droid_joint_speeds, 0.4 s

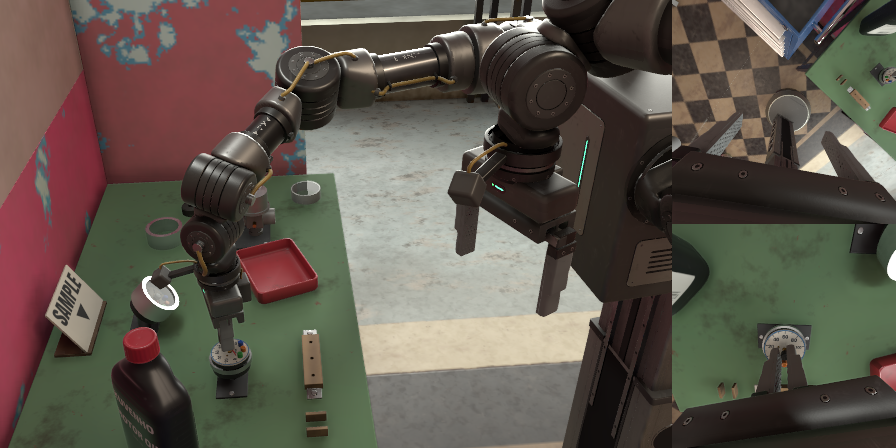R joints 91 -2 -113 55 -71 14 141, 617 -64 81, 0 0 -100, 13 -99 0, 9. L joints 158 43 -118 136 -70 49 -160, 330 280 418, 0 0 -100, 34 -94 0, 110. Torso joints 891. Base. Camera 618 833 862, -17 -82 -54, -98 21 -1

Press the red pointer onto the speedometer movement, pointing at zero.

[-0.03, -0.01, -0.01, -0.02, 0.02, -0.01, -0.01, 1.00, 0.00, 0.00, 0.00, 0.00, 0.00, 0.00, 0.00, 0.00, 0.000, 0.000, 0.000, 0.000]
